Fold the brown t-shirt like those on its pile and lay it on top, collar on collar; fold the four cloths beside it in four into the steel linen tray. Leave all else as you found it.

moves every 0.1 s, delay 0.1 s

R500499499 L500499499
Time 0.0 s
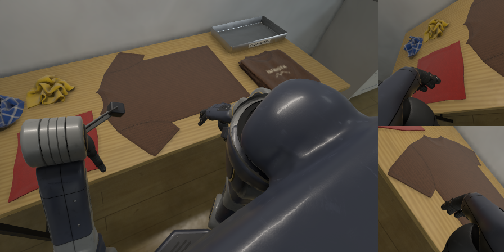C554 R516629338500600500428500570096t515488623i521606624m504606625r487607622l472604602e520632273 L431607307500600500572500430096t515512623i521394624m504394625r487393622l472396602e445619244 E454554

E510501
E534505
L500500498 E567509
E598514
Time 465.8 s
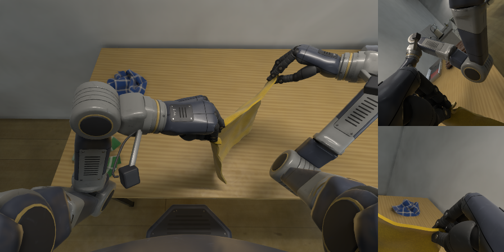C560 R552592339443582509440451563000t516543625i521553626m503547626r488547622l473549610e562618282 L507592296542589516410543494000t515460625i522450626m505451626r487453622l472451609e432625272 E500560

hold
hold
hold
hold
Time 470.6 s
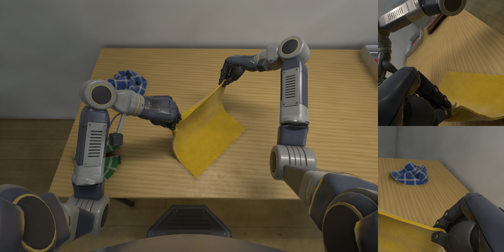C560 R525629369465593486432486572000t516543625i521554627m503547626r488547622l473549610e560614289 L479629325517597515402518494000t515460625i522450626m505451626r487453622l472451609e430628260 E500560

R485518514498500497500 L486518514500500502500e493498503
R486517513 L487517513501500502500
R488515511499501498500 L488515511501500502500
R491511508 L490511509
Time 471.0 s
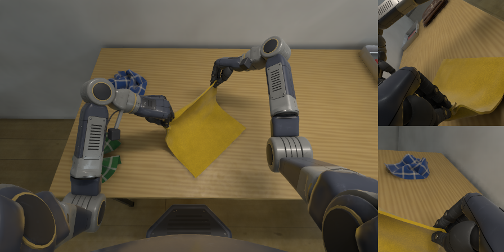C560 R519637375468593483431490572000t516543625i521554627m503547626r488547622l473549610e557611293 L473637331514598515401515494000t515460625i522450626m505451626r487453622l472451609e428627261 E500560

R493507506499500499500 L493507506500500501500
R496503503 L497504502
L499501500
hold
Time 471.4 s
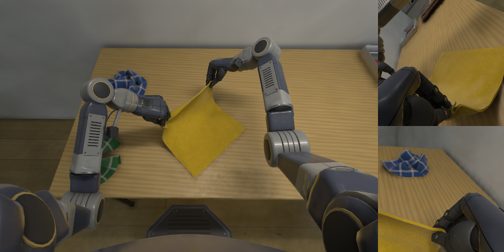C560 R517640378470593481432492572000t516543625i521554627m503547626r488547622l473549610e556610295 L471640334513598515401514494000t515460625i522450626m505451626r487453622l472451609e427627261 E500560

hold
hold
hold
R501500499 L501500499
hold
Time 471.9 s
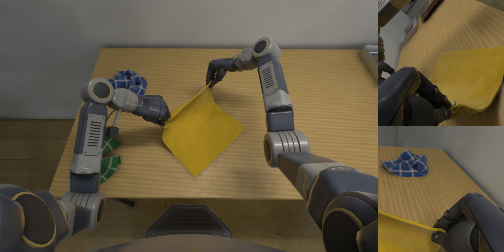C560 R517640378470593481432492572000t517543625i521554627m503547626r488547622l473549610e556610295 L471640334513598515401514494000t515460625i522450626m505451626r487453622l472451609e427627262 E500560

L501499499
hold
R500499499
hold
R501499497501500500500 L500500497
R503499493502500500500 L501500493499501500500
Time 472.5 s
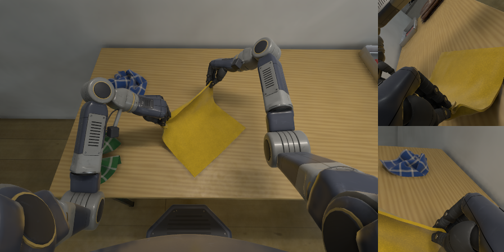C560 R517640378470593482432492572000t517543625i521554627m503547626r488547622l473549610e557610295 L471640334513598515401514494000t515460625i522450626m505451626r487453622l472451609e427627261 E500560

R506499487504501500500 L502500488498502500500
R509500482505501500500 L504500485497503500500
R511501479506500500500 L506500482496503500500
R513501478507500500500 L508501480496503500500
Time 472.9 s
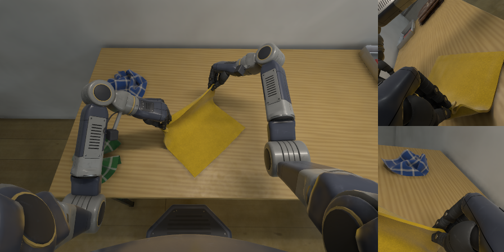C560 R520640372469594488432487572000t517543625i521554627m503547626r488547622l473549610e557617286 L472640329514598511401514497000t515460625i522450626m505451626r487453622l472451609e429628259 E500560

R515502478507501501500 L510503479497504501500
R517504479506501503500 L513504480499504502500
R519506481505500504500 L516506480500503502500
R520507482504500505500 L518508481500503502500
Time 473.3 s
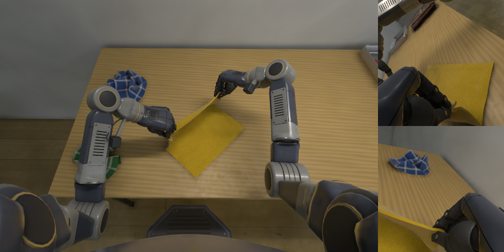C560 R526642364467594498433478571000t516543625i521554627m503547626r488547622l473549610e558624274 L478641321513599507401513502000t515460625i522450626m505450626r487453622l472451609e432629254 E500560

R519509482504500505500 L518510482500503502500
R519510482505500504500 L517510482500503502500
R518510482505500504500 L516511482500504502500
R517512482505500505500 L516512482500504502500
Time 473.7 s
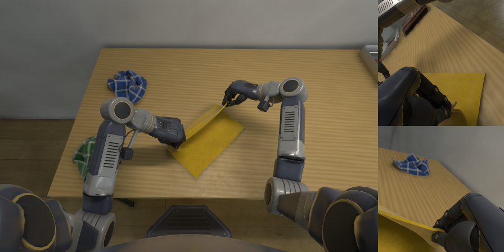C560 R534646356461592504435469569000t516543625i521554627m503547626r488547622l473549610e556627265 L485646313511599506401510507000t515460625i522450626m505450627r487453622l472451609e436630248 E500560

R517514483505500505500 L516514482500503501500
R517515484505500505500 L515515483500503501500
R515516485505500505500 L513516485500503502500
R514517486505500505500 L512518486501503503500
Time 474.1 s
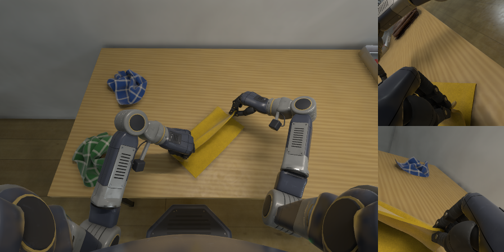C560 R540652349454588511438459567000t516543625i521554627m503547626r488547622l473549610e554629258 L492652306509599506401508512000t515460625i522450626m505450627r487453622l472451609e440630242 E500560

R512517488505500505500 L511519487501503502500
R510517489505500504500 L509518489500502502500
R508515491504500503500 L507516492500502502500
R506511494503500503500 L505513494
